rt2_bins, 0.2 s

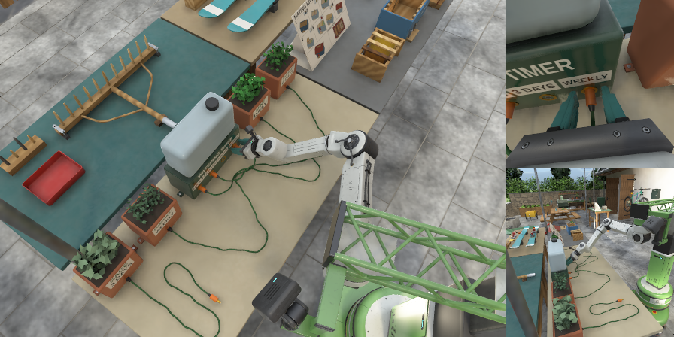R 813 -444 61, 74 -22 -64, -28 -96 0, 42. Base. Camera 504 325 1386, 14 -46 -88, -95 -31 0

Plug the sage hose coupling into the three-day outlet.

0 118 133 135 129 127 141 141 128 128 128
